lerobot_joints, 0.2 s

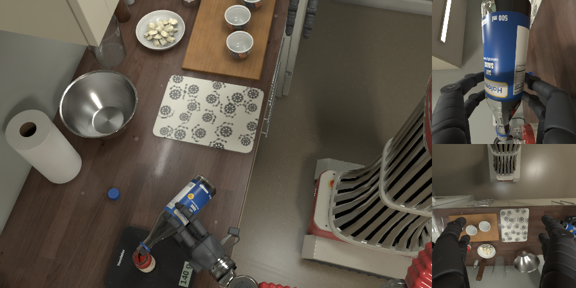R joints 140 11 -115 77 -41 91 146, 471 -22 421, 0 0 -100, 0 100 0, 126, tips 18 -74 147, 18 74 147, -18 74 147, -18 -74 147. L joints 26 51 -21 71 -30 35 79, 669 424 131, 84 -54 -1, 3 7 -100, 56, tips 19 36 146, 18 -36 146, -18 -36 146, -18 36 146. Torso joints 517. Camera 455 667 1152, 15 -40 -90, -97 -24 -5
{"right_j1.pos": 140.0, "right_j2.pos": 10.7, "right_j3.pos": -115.2, "right_j4.pos": 77.2, "right_j5.pos": -41.1, "right_j6.pos": 90.7, "right_j7.pos": 145.7, "right_grip.pos": 100, "right_thumb_x.pos": 18.4, "right_thumb_y.pos": -73.8, "right_thumb_z.pos": 146.7, "right_index_x.pos": 18.4, "right_index_y.pos": 73.6, "right_index_z.pos": 146.7, "right_middle_x.pos": -18.4, "right_middle_y.pos": 73.6, "right_middle_z.pos": 146.7, "right_ring_x.pos": -18.4, "right_ring_y.pos": -73.6, "right_ring_z.pos": 146.7, "left_j1.pos": 25.5, "left_j2.pos": 51.3, "left_j3.pos": -21.3, "left_j4.pos": 70.7, "left_j5.pos": -30.4, "left_j6.pos": 35.3, "left_j7.pos": 79.3, "left_grip.pos": 45, "left_thumb_x.pos": 19.0, "left_thumb_y.pos": 36.4, "left_thumb_z.pos": 146.0, "left_index_x.pos": 18.4, "left_index_y.pos": -35.9, "left_index_z.pos": 146.2, "left_middle_x.pos": -18.4, "left_middle_y.pos": -35.7, "left_middle_z.pos": 146.2, "left_ring_x.pos": -18.4, "left_ring_y.pos": 36.1, "left_ring_z.pos": 146.0, "t1.pos": 516.8}

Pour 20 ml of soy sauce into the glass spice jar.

{"right_j1.pos": 140.1, "right_j2.pos": 10.8, "right_j3.pos": -115.2, "right_j4.pos": 77.4, "right_j5.pos": -41.1, "right_j6.pos": 90.6, "right_j7.pos": 145.8, "right_grip.pos": 100, "right_thumb_x.pos": 18.4, "right_thumb_y.pos": -73.8, "right_thumb_z.pos": 146.7, "right_index_x.pos": 18.4, "right_index_y.pos": 73.6, "right_index_z.pos": 146.7, "right_middle_x.pos": -18.4, "right_middle_y.pos": 73.6, "right_middle_z.pos": 146.7, "right_ring_x.pos": -18.4, "right_ring_y.pos": -73.6, "right_ring_z.pos": 146.7, "left_j1.pos": 25.4, "left_j2.pos": 51.4, "left_j3.pos": -21.3, "left_j4.pos": 71.0, "left_j5.pos": -30.3, "left_j6.pos": 35.2, "left_j7.pos": 79.6, "left_grip.pos": 33, "left_thumb_x.pos": 18.7, "left_thumb_y.pos": -2.5, "left_thumb_z.pos": 131.0, "left_index_x.pos": 18.4, "left_index_y.pos": 17.2, "left_index_z.pos": 120.2, "left_middle_x.pos": -18.4, "left_middle_y.pos": 17.3, "left_middle_z.pos": 120.2, "left_ring_x.pos": -18.4, "left_ring_y.pos": -16.9, "left_ring_z.pos": 120.0, "t1.pos": 517.0}
